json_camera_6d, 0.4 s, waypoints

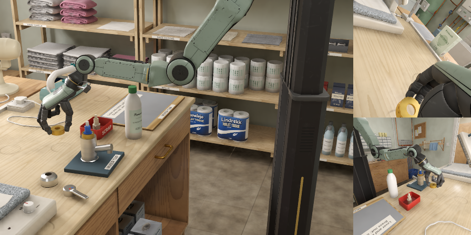R -438 39 1831, -1 92 40, -97 9 -23, 42, tips 20 24 149, 31 84 150, 8 85 149, -14 49 72. Camera 850, 1 -92 -40
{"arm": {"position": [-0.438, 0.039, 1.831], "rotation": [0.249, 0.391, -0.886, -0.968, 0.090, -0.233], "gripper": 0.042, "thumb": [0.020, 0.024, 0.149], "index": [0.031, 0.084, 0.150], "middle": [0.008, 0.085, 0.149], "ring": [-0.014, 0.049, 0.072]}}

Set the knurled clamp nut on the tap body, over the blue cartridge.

{"arm": {"position": [-0.413, 0.003, 1.792], "rotation": [0.521, 0.336, -0.784, -0.853, 0.202, -0.481], "gripper": 0.027, "thumb": [0.022, 0.050, 0.143], "index": [0.029, 0.070, 0.147], "middle": [0.007, 0.073, 0.146], "ring": [-0.014, 0.050, 0.068]}}
